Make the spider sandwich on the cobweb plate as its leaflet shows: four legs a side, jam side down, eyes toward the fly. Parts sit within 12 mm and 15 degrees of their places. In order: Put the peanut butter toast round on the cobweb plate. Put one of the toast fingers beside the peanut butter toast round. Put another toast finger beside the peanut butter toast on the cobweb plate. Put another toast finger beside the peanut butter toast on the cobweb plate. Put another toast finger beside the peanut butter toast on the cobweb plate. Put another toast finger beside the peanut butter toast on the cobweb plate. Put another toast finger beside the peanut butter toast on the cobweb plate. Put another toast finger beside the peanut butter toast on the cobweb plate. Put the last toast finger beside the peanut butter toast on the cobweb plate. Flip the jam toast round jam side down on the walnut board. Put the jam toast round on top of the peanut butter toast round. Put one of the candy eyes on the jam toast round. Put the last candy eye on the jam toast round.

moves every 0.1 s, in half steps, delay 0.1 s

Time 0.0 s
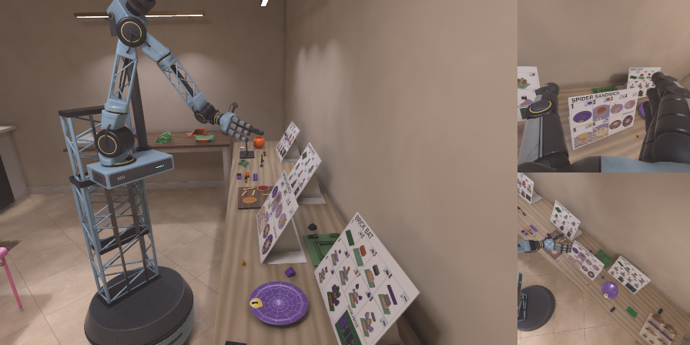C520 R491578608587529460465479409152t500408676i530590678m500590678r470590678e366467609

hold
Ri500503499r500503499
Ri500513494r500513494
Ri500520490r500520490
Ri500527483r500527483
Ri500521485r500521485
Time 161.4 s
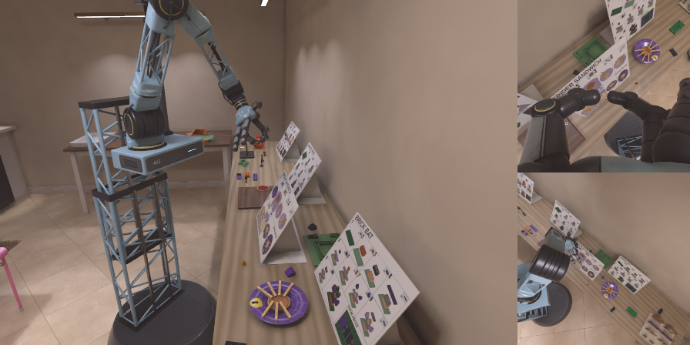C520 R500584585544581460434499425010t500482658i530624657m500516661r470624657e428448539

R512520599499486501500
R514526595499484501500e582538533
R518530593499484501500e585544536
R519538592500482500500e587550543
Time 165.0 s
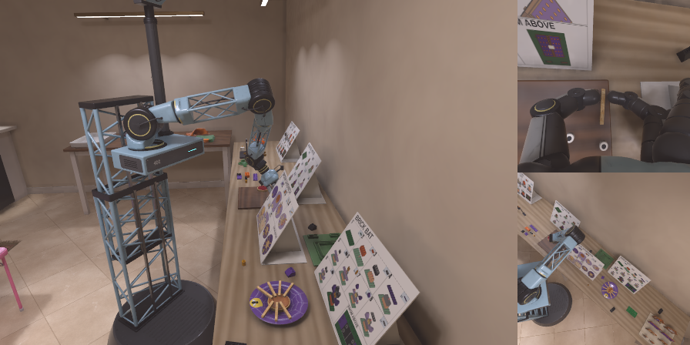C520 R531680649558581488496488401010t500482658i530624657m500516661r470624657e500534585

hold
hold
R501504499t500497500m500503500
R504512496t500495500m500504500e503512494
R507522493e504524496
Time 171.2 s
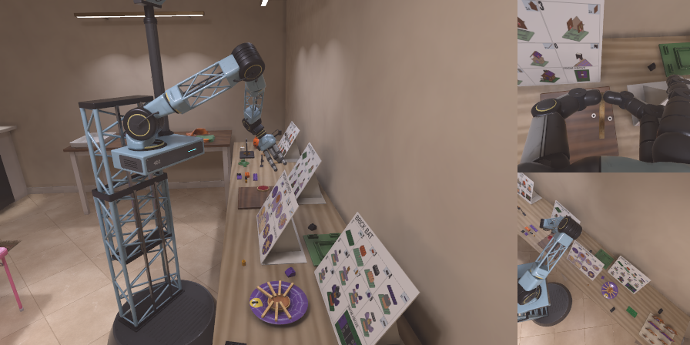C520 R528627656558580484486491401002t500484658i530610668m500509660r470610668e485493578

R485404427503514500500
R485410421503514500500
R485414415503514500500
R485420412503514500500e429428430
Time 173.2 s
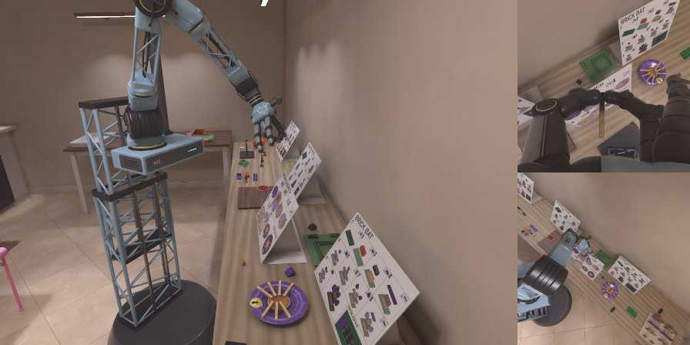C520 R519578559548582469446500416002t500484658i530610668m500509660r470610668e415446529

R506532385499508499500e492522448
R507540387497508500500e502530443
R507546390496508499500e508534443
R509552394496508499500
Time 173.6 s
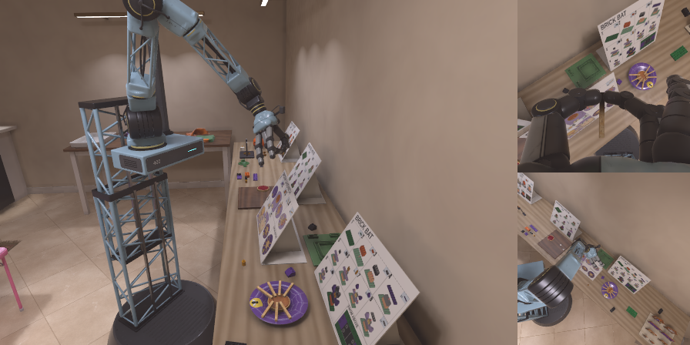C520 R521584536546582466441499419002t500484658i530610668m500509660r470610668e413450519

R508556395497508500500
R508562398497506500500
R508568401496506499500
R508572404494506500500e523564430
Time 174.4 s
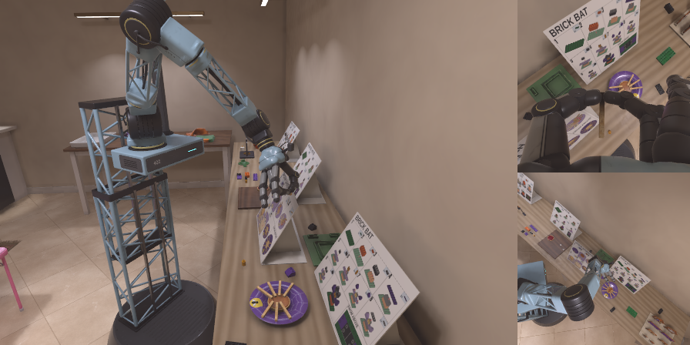C520 R524612493541581458433495426002t500484658i530610668m500509660r470610668e421475491

R508584415496506501500
R508588418496508501500e524582445
R508590421497508500500e519586446
R506594425497508500500e521588450
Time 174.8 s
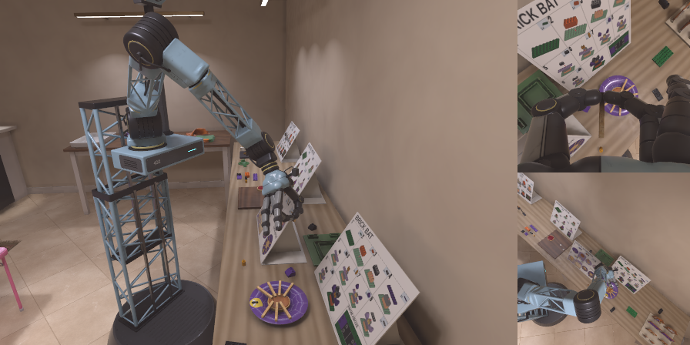C520 R526629476538580454430493429002t500484658i530610668m500509660r470610668e426491480

R505596426496506501500e524586459
R505598432497506503500e524588462
R505600435497506503500e522590466
R505600438499508501500e524590470
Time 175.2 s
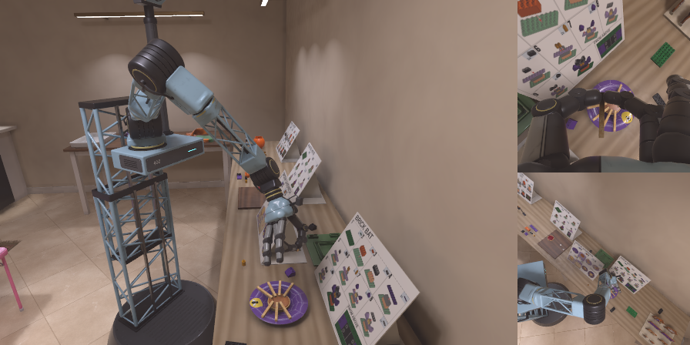C520 R526646463535580452428491432002t500484658i530610668m500509660r470610668e429504474

R505602441499506501500e522592474
R505596446499506501500e521586479
R504590453499506501500e517580483
R504572465499504501500e518568490
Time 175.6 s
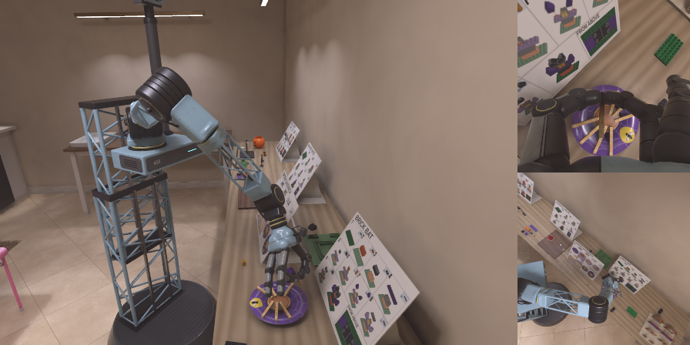C520 R527666451531581450425489435002t500484658i530610668m500509660r470610668e433522469

R503560475499502501500e513554493
R504540484e510540496
R501526493500502500500
R500514497
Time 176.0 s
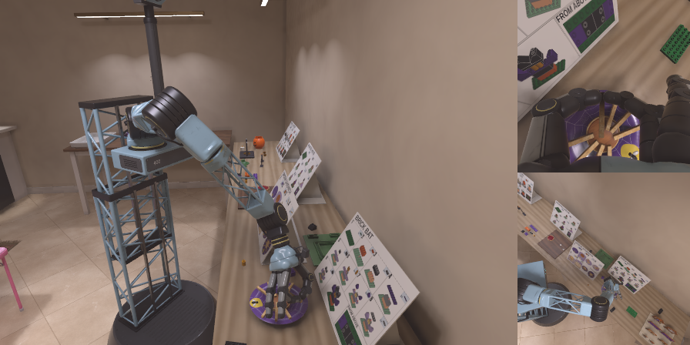C520 R528679445529581449424488437002t500484658i530610668m500509660r470610668e436533467

R500504500
hold
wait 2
R500504500
R500510500500498500500
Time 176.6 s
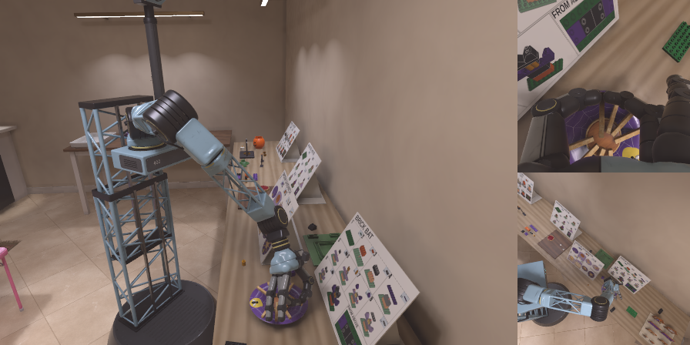C520 R528681444529581449423488437002t500484658i530610668m500509660r470610668e436534467

R500520500
R501524499
R503528500500498500500
R501526501
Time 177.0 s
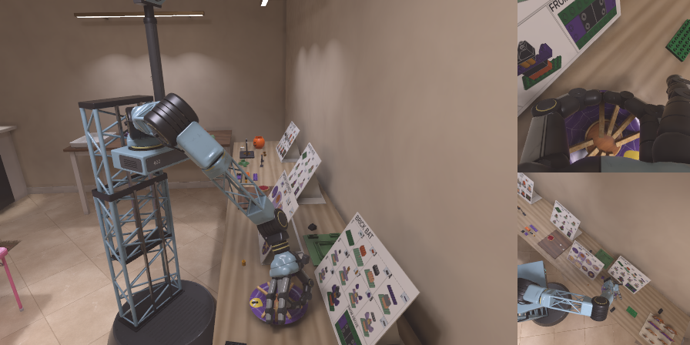C520 R528685444529581449424488436002t500484658i530610668m500509660r470610668e437538467

R501520501
R500514500
R500510500
hold
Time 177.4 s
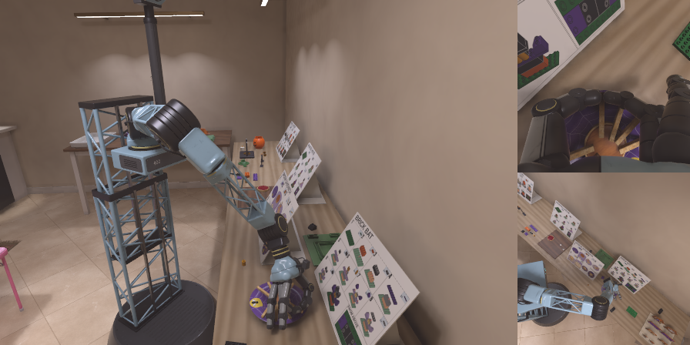C520 R528688444530581449424488436002t500484658i530610668m500509660r470610668e438541467

R500502500
hold
hold
hold
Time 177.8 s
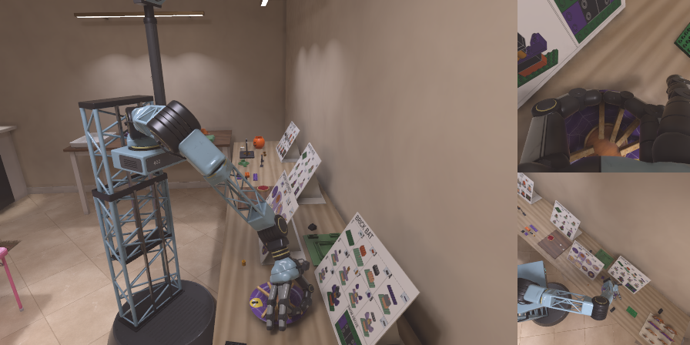C520 R528689444530581449424488436002t500484658i530610668m500509660r470610668e438542467

hold
Rm500499500
Rt500500499m500499500
Rt500499500m500501500
hold
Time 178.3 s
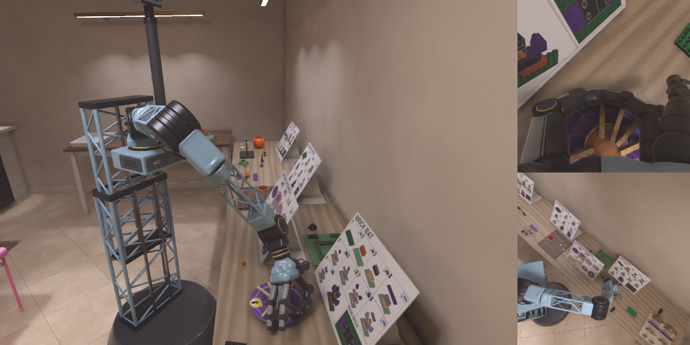C520 R528689444530581449424488436002t500484657i530610668m500509660r470610668e438542467

Rt500498500m500502500
Rt500497500i500506496m500505500r500506496
Rt500498500i500510493m500505500r500510493
Rt500500501i500511492r500510493
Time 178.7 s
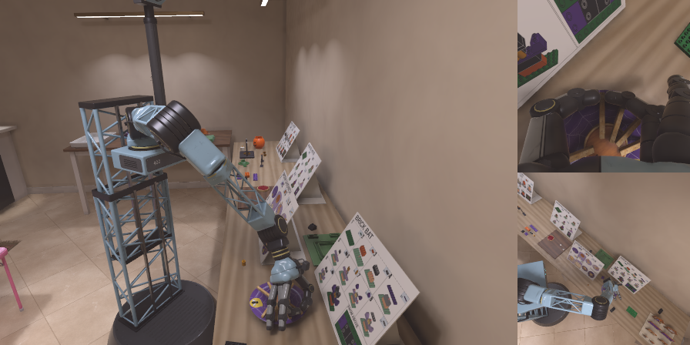C520 R528689444530581449424488436009t500482658i530616664m500514660r470615664e438542467

Rt500501500i500508494r500508494
Ri500504496r500505496
R500498500i500503497r500504497
R500494500
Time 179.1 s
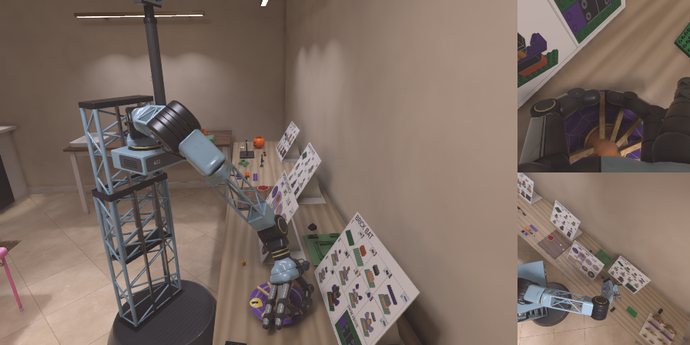C520 R528689444530581449424488436009t500482658i530623658m500515660r470623658e438541467

R500484500
R500470500
R500456500
R499446501e487456502
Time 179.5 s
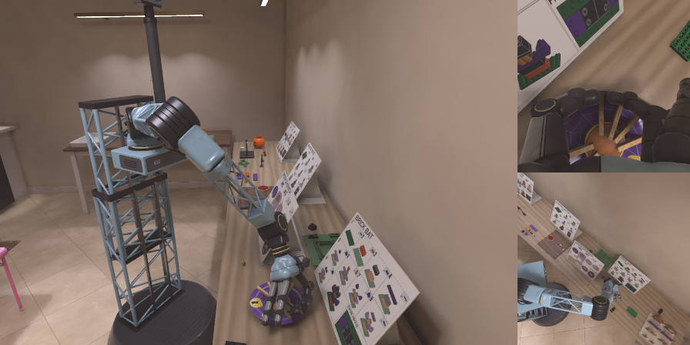C520 R528685444530581449424488436009t500483657i530624657m500515660r470625657e438539467

R500448500
R500462500
R500478500
hold
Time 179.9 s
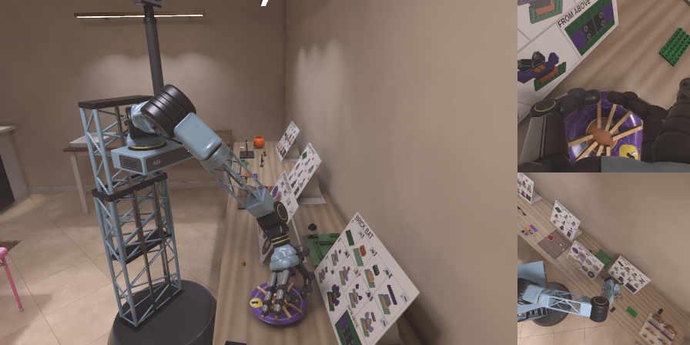C520 R528676444530581449424488436009t500483657i530624657m500515660r470625657e435531467

hold
hold
hold
Rt500497504m500503503
Rt500482515m500519514
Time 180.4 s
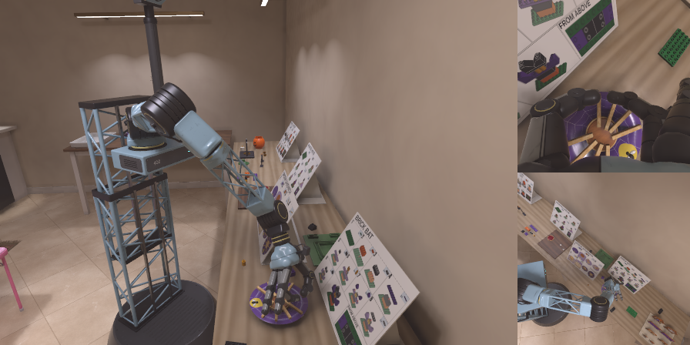C520 R528675444530581449424488436009t500482658i530624657m500515660r470625657e435530468

Rt500457522m500546521
Rt500439516m500561515
Rt500446505m500553503
Rt500463496m500531496
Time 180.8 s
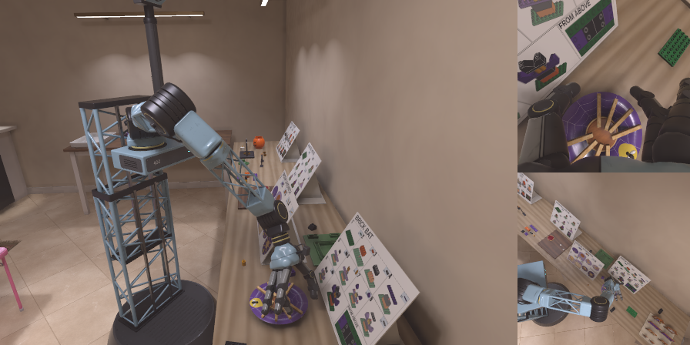C520 R528675444530581449424488436128t500426681i530624657m500578682r470625657e435530468

Rt500481495
Rt500492497
hold
R500496500t500502499m500497500
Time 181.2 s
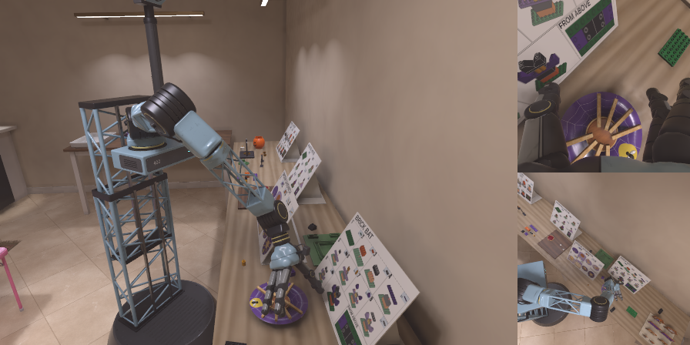C520 R528675444530581449424488436152t500409677i530624657m500590678r470625657e435530468

R500492500t500506500m500493500
R499482504499498501500t500508500m500491500
R497470511499496501500t500510499m500490499
R495454523497492503500t500509499m500490499
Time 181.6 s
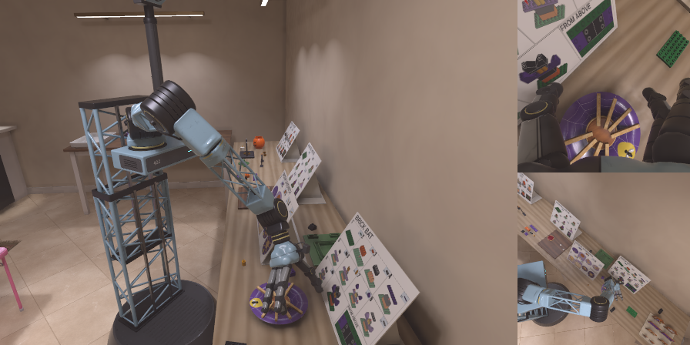C520 R528672445530581449425487435138t500418677i530624657m500579678r470625657e435526468

R492438531497488506500t500508499m500490499
R489424543496482510500t500507500m500490500
R488414552494478511500t500506500m500490500e492412531
R485410564493474513500t500507500m500490501
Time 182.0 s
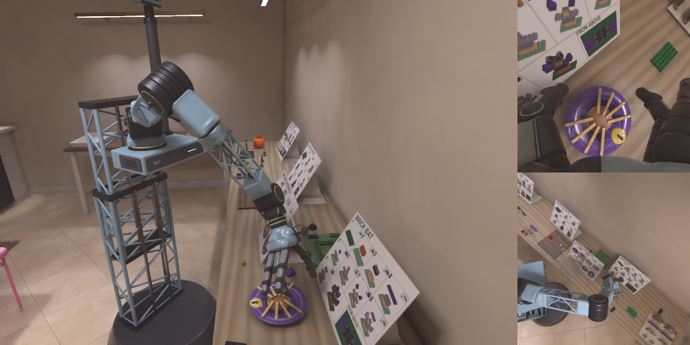C520 R526658453532581450434481427116t500427676i530624657m500566678r470625657e434511473

R482408569492470514500t500508499m500494500
R482408575492468517500t500508500m500495500
R482412578492468517500t500508500m500495500
R484416579492468517500t500508500e491404564
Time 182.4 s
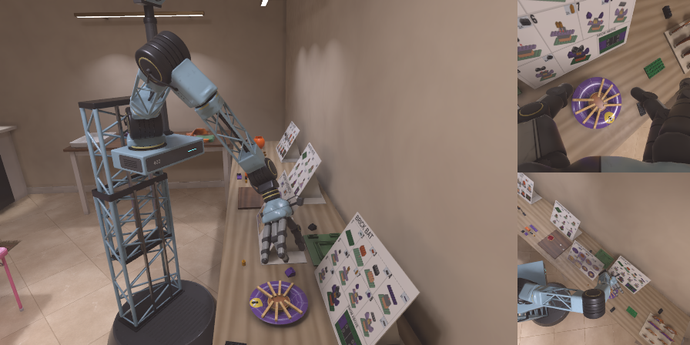C520 R522640468534581452453470417100t500435676i530624657m500558678r470625657e432491484

R484422582492466517500t500502500i500499501m500491500r500499501e489412565
R485426584492466517500t500497500i500501500m500499500r500500499e489414571
R484430585490464518500t500500499e491416578
R484434588492464520500t500504500e489422579
